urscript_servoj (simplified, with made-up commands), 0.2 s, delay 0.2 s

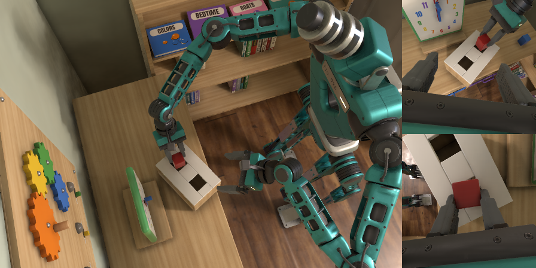R joints 81 19 -103 56 -65 61 -69, 561 -65 143, -5 41 -91, 99 13 0, 37. L joints 59 52 -66 136 -140 67 49, 441 93 306, 65 -41 -64, -53 -85 0, 94. Torso joints 228. Camera 612 421 1491, -11 -37 -92, -95 31 -1
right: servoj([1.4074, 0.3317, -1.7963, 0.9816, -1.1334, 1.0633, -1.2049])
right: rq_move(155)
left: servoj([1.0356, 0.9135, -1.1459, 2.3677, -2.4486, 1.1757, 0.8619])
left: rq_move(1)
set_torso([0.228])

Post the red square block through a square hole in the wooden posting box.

right: servoj([1.3850, 0.2681, -1.7648, 0.8457, -1.1084, 1.1671, -1.4121])
right: rq_move(195)
